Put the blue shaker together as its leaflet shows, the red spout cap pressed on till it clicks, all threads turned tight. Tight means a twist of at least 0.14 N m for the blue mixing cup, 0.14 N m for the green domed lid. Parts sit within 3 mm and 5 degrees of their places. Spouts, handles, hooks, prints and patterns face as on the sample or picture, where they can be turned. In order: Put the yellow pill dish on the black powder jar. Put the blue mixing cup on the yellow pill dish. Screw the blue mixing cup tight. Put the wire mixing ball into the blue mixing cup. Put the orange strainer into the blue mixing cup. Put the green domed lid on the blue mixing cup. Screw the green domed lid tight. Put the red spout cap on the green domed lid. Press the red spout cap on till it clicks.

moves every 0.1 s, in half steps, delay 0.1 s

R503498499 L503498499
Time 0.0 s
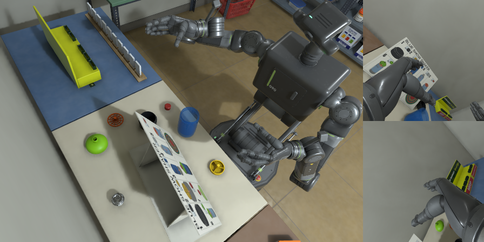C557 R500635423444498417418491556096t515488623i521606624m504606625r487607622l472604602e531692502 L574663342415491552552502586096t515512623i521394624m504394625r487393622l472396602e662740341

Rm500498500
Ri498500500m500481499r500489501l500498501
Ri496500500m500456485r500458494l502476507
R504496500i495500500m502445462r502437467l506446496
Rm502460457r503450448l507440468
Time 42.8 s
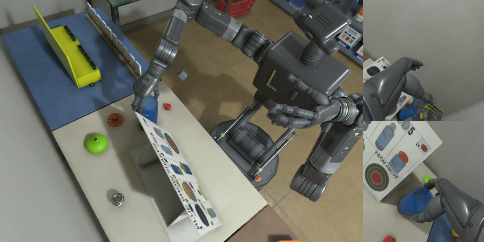C557 R489697395501600500433501426078t515500624i524593625m506594625r490540566l479539559e525649490 L574606343415491552552502586096t515512623i521394624m504394625r487393622l472396602e628686316

Rt500507501i500496501m500497500
R504498500t501521500i499490501m500492500r500500498l500500498
Rt502535497i499483500m500486498r500500497e501492496
R503502499t502539496i499481500m500483498r500500497l501500497
R503510499t502538495i499480499m500482498r500500497
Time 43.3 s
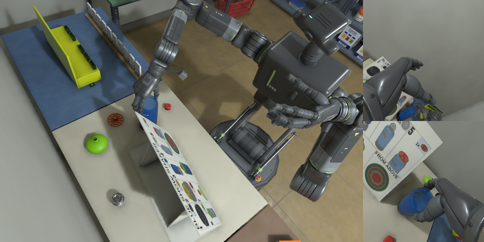C557 R489697395501600500433500426074t515503624i524592625m506592625r490540564l479539558e525649490 L574606343415491551552502586096t515512623i521394624m504394625r487393622l472396602e628686316

R503514499502514501500t503538495r500500497l501501498
R502514501502538501500r500500497l500500498
R502514501502568501500r500500497l500500498
R502514501502594501500e494468442
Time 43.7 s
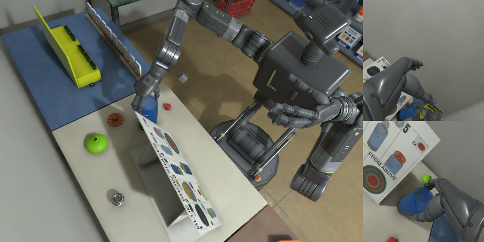C557 R489698395500600500423500436073t513503624i524591625m506592625r490540560l479540555e525647489 L574606343415491552552502586096t515512623i521394624m504394625r487393622l472396602e628686316

R502514501502608501500t505538495i498481500r500501497l500501498e494462421
R502512501502612501500e496462404
R502514501502614501500e497472394
R502512501502616501500r500501499l500501499e501480391
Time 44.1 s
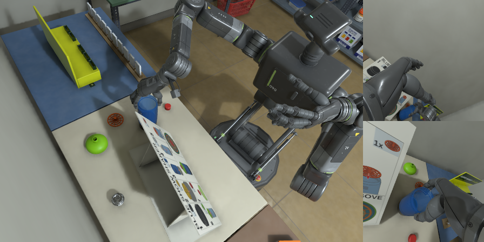C557 R489698395500600500400500497073t513503624i524591625m506592625r490541557l479540552e524641477 L574606343415491551552502586096t515512623i521394624m504394625r487393622l472396602e628686317

R502512501502616501500e503492386
R502512501502614501500e504504393
R502512501502614501500t506538495r499501499l500501499e506514393
R502512501500614500500e506524404
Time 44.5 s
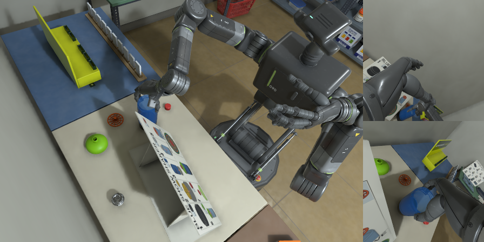C557 R489698395500600500430500571073t514503624i524592625m506592625r490542556l478541551e525638453 L574606342415491551552502586096t515512623i521394624m504394625r487393622l472396602e628686316

R502512501501614498500e508532411
R502514501501614498500e513528415
R501514503503606499500e521514416
R501514503502594501500e530504421 Le500502500
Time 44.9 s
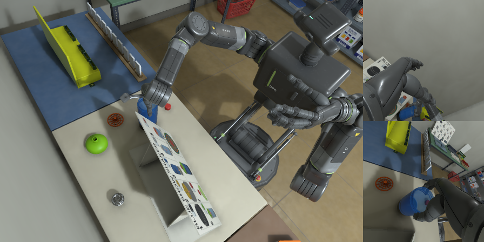C557 R489698395500600500485500599073t515503624i524592625m506592625r490542556l478542551e526641441 L574606342415491551551501586096t515512623i521394624m504394625r487393622l472396602e628686316

R500508500502568501500t501519500i499490501m500491500e528498438
R500500500500536500500t499500500i500500501m500500501e522496459
R499496502t499499500i500501500m500501500
R501496503t500498500i500501500m500501500
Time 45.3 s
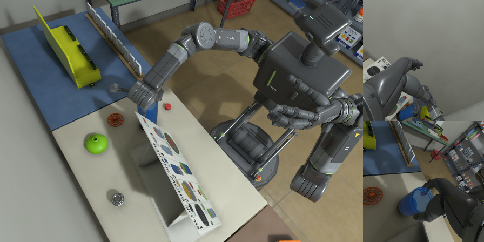C557 R489698395500600500524500597077t515501624i524594626m506593626r490542556l478542551e532640429 L574606342415491551552501586096t515512623i521394624m504394625r487393622l472396602e628686317

Rt501499500i500501500m500501500
Rt501498500i500502500m500502500
R504496501t501492500i500507500m500508500r500500503l501498502
R502492501t500489499i500510499m500511500r500499504l500499503
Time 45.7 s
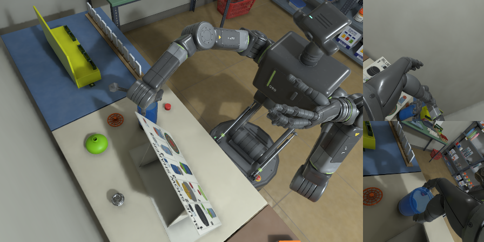C557 R489698395500600500524500597082t515499624i524596626m506595626r490542556l478542551e532640429 L574606342415491552552502586096t515512623i521394624m504394625r487393622l472396602e628686317

R501488503500484500500t500492499i500507499m500508500r500498507l501498506
R502482501500456500500l500499504
R504476501500422500500r500500504
R504472501500394500500r500500502l500500502
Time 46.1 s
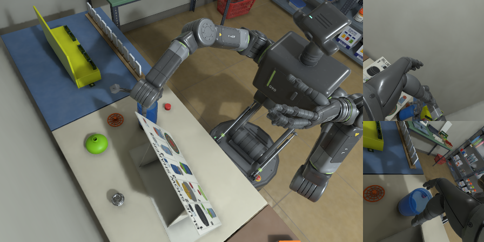C557 R489696395500600500507500600096t515489623i524604625m506605626r490540563l478540557e532637431 L574606342415491552552502586096t515512623i521394624m504394625r487393622l472396602e628686317

R504472501500378500500t500501500r500500502e494452590
R504478501500372500500r500500502e482474604
R502486501500372500500l501500501e473498616
R502492501500370500500e469522623
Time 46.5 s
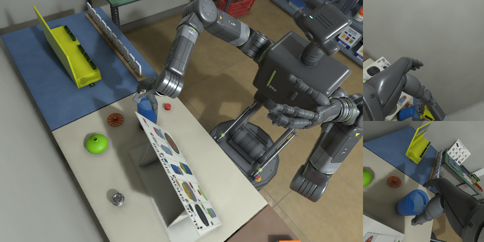C557 R489692395500600500436500577096t515490623i524604625m506605626r490540566l478540558e531628446 L574606342415491552552502586096t515512623i521394624m504394625r487393622l472396602e628686316

R502496501501370498500e466548630
R501498503498372499500l500499501
R501498503498374499500
R503498503498372499500
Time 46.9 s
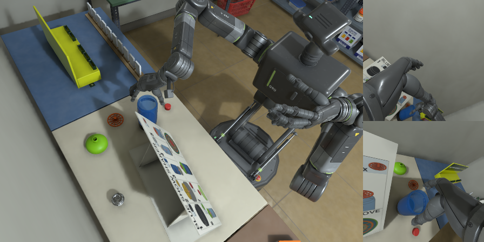C557 R489691395501600500400501504096t515490623i524604625m506605626r490540566l479539559e526634470 L574606342415491552552502586096t515512623i521394624m504394625r487393622l472396602e628686316

R504498501500380500500
R502498501500396500500e502540563
R500500500500426500500
R500498500498460499500
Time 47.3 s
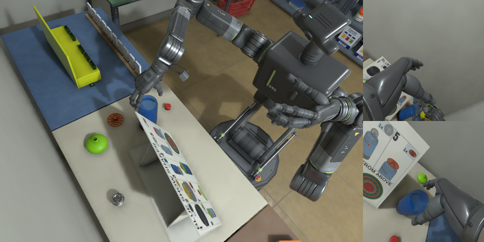C557 R489691395500600501423501436096t515490623i524604625m506605626r490540566l478539560e525644487 L574606343415491552552502586096t515512623i521394624m504394625r487393622l472396602e628686316

hold
hold
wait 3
R504498500
hold
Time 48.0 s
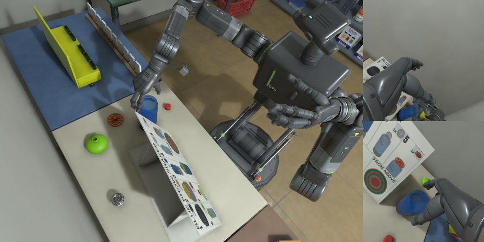C557 R489691395501600500431500428096t515490623i524604625m506605626r490540566l478539560e526646490 L574606343415491551552502586096t515512623i521394624m504394625r487393622l472396602e628686316

R504498500
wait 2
R503516499
R501532498501500503500t500502501i500497501m500498500
R500538500m500497500
R500526500t500506501i500495501m500498500
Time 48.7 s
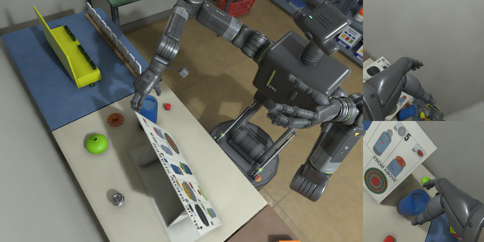C557 R489695395500600501431500428096t515490624i524603625m506604626r490540566l478539560e525647489 L574606343415491551552502586096t515512623i521394624m504394625r487393622l472396602e628686316

R502512501t500506500i500495500m500496500
Ri500496500m500496500
Rt499504500i500497500m500496500
Rt500505500i500496500m500496500
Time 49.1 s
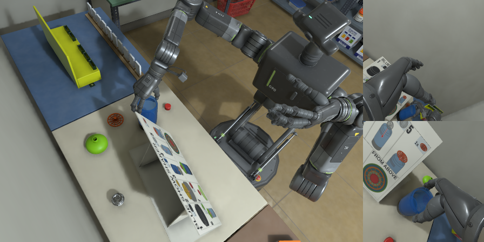C557 R489698395500600501431500428086t515497624i524597626m506600626r490540566l478539560e525648489 L574606343415491552552502586096t515512623i521394624m504394625r487393622l472396602e628686316

R503498499t500506500m500496500
Rt500505500i500496500m500495500
Rt500499500i500501500m500495500
Rm501495500
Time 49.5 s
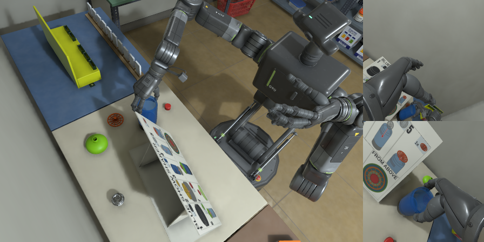C557 R489698395500600501431500428078t515501624i524594626m506595626r490540566l478539560e525648489 L574606343415491552552502586096t515512623i521394624m504394625r487393622l472396602e628686316

Rt500510501i499496501m500498500
Rt501527499i499488500m500491499r500500497l501501498
Rt502541495i499481500m500484498
Rt503542494i499480500m500481498r500500497l501501497
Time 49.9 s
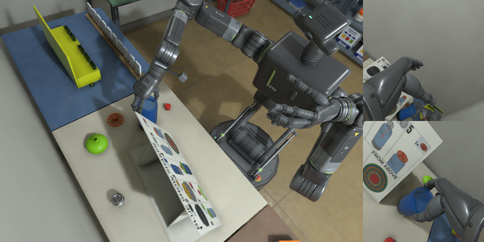C557 R489698395500600501431500428075t515503625i524593626m506593625r490540565l479539559e525648489 L574606343415491551552502586096t515512623i521394624m504394625r487393622l472396602e628686316

R502504501t503541493i498478500m500480497r500500497
R502512501500504500500l500500498
R504516501500530500500r500500497l500500498
R504518501500560500500l500500498e496482466
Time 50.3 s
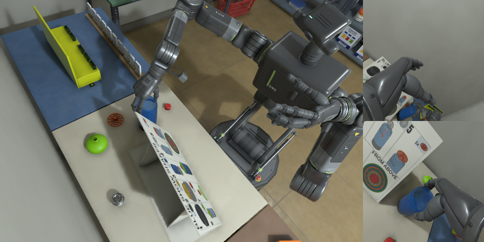C557 R489698395500600500430500428074t515504625i524593626m506593625r490540562l479540556e525648489 L574606343415491552552502586096t515512623i521394624m504394625r487393622l472396602e628686316

R503522499501592498500r500501497l500501498e494468442
R502524501501612498500e493462416
R502526501502624501500t503541493i499479500r500501497l500501498e493468395
R501526503502626501500e495476383
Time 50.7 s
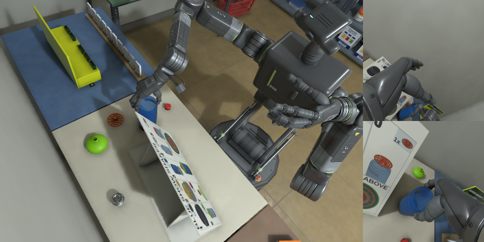C557 R489699394500600499404500470073t514505624i524593626m506593625r490541559l478541553e524643481 L574606343415491551552502586096t515512623i521394624m504394625r487393622l472396602e628686317

R501528503503628499500e499488373
R499530502503628497500r500501499l500501499e502502377
R499530502503628497500e504518382
R500530504501628496500e504530393
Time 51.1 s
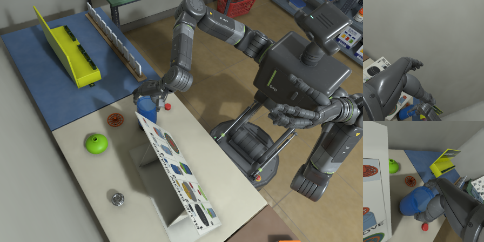C557 R489699394499600499412499548073t513504624i524593625m506593624r490542557l478541552e524638460 L575606342415491551552502586096t515512623i521394624m504394625r487393622l472396602e628686316

R500530504501628498500e507540402
R500530506501626496500e509546409
R501530503501614496500e518532419
R501530503501594496500e521518427
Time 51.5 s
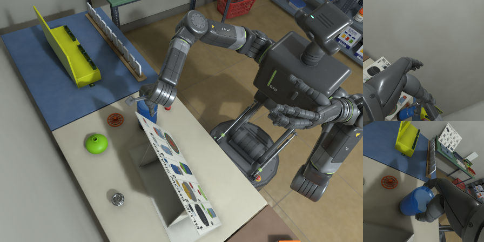C557 R489699394498600500474500596073t510505624i525593625m507593624r490542556l478542551e526643441 L575606342415491551552502586096t515512623i521394624m504394625r487393622l472396602e628686317

R502528501501558498500e517508455
Re506510479
R499528502498508499500
hold
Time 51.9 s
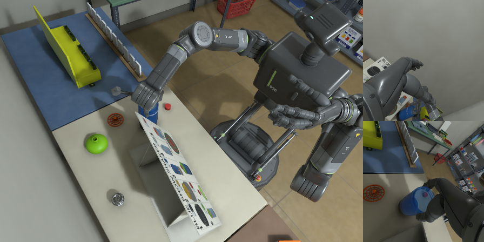C557 R489699394499600501516499599073t508505624i526593626m507594624r490542556l478542551e529643432 L575606342415491551552502586096t515512623i521394624m504394625r487393622l472396602e628686316

hold
hold
R499508502t504521499i498490500m499489500e502496494
R499492502t499500500i500499500m500499500e511484489 Le501500498
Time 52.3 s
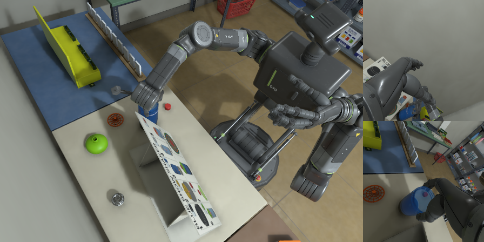C557 R489699395499600500516500599073t508505624i526593625m507594624r490542556l478542551e529643432 L574606342415491551552502586096t515512623i521394624m504394625r487393622l472396602e628686317

R499490502t500499500i500501500m500501500e509484488
Rt500499500i500502500m500501500
Rt501500500i500502500m500502500
R506494502500500500500t500499500i500503500m500503500
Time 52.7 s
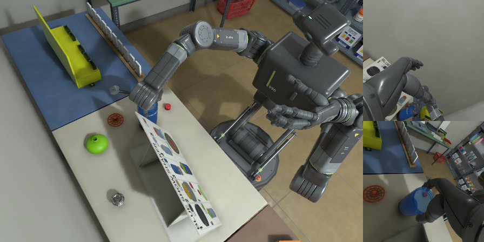C557 R489698394500600500517500599078t508502623i526595625m507596624r490542556l478542551e531640431 L574606342415491552552501586096t515512623i521394624m504394625r487393622l472396602e628686316

R504494501t503490500i499504501m500507500r500500503l501498502
R502490501500496500500t505487499i499509499m500510500r500499504l500499503
R502480501500472500500t506490500m499507501r500497504l500498505
R502468501500444500500t504496500i499504499m499502501r500499505l500499503e510456523
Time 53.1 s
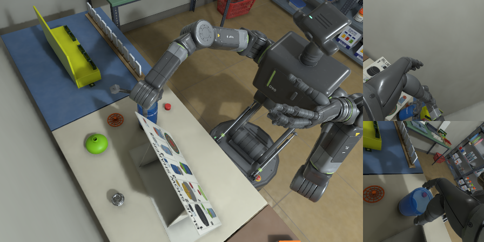C557 R489697394500600500515500599096t511491623i525602625m507605624r490541559l478541554e531640431 L574606342415491551552502586096t515512623i521394624m504394625r487393622l472396602e628685316

R504458501500414500500i499500500r500500504e513436544
R503458503500396500500t501501500r500501503l501500502e511434562
R503458503500386500500m500499500r500500502e498452585
R501462503500384500500t501500500r500500502e489472598
